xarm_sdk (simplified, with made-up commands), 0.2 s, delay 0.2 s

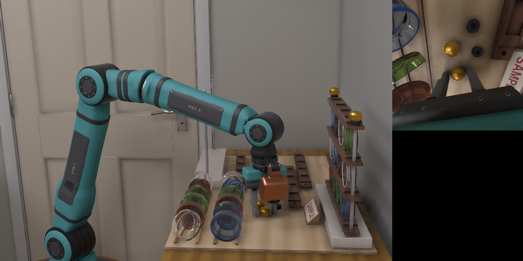R 783 -143 24, 0 0 -100, 88 47 0, 42. Camera 1047 -1423 560, -32 92 -23, 95 33 -3
arm.set_servo_cartesian([783.0, -143.2, 23.8, -179.9, 0.2, 118.3])
arm.set_gripper_position(324)

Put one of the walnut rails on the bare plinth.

arm.set_servo_cartesian([779.2, -134.1, 58.4, -179.8, 0.1, 117.8])
